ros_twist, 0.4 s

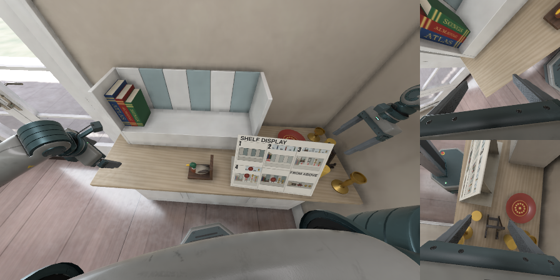R 407 -691 999, 7 27 -96, 97 -26 0, 104. L 503 360 1032, 42 11 -90, -64 -66 -39, 128. Base. Camera 127 -14 1524, 60 -10 -79, -17 -99 0

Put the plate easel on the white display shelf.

right_twist: {linear: {x: 0.028, y: -0.085, z: -0.092}, angular: {x: -0.01, y: 0.00, z: 0.01}}
right_gripper: {position: 0.104}
left_twist: {linear: {x: 0.001, y: -0.001, z: 0.000}, angular: {x: 0.00, y: 0.00, z: 0.00}}
left_gripper: {position: 0.128}
cmd_vel: {linear: {x: 0.000, y: 0.000}, angular: {z: 0.000}}
